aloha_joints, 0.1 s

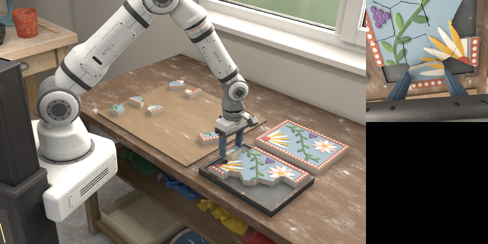R joints 48 40 108 0 32 62, 402 -382 59, 0 0 -100, -94 34 0, 63. Torso joints 527. Base. Camera -742 -825 873, 76 41 -51, 48 -88 1
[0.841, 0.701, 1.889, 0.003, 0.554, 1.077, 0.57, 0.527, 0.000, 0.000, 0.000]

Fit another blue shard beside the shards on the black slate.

[0.841, 0.712, 1.888, 0.003, 0.544, 1.078, 0.47, 0.527, 0.000, 0.000, 0.000]
